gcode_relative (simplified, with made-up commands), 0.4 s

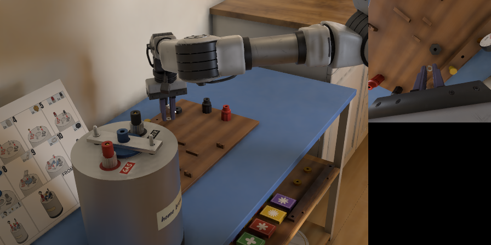R 780 -107 71, 0 0 -100, 79 62 0, 15. Base. Camera 215 1001 776, 36 -78 -51, -92 -39 -5

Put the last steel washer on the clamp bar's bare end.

G91 G1 X-24.4 Y58.9 Z67.9 A-0.3 B0.2 C-0.5 S12.0
